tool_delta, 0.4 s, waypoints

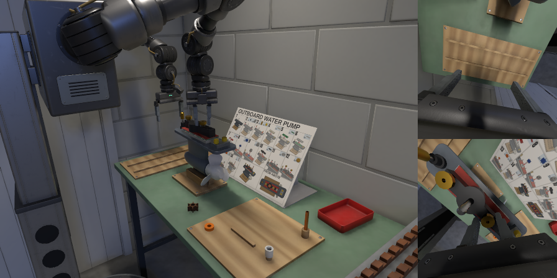R -34 295 1022, 0 100 0, 100 0 9, 35. L -197 347 1312, 0 100 0, -82 0 -57, 110. Base. Camera 560, -1 34 94, 100 3 0

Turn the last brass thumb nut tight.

R500500499500500408483 L500500500 B500500500
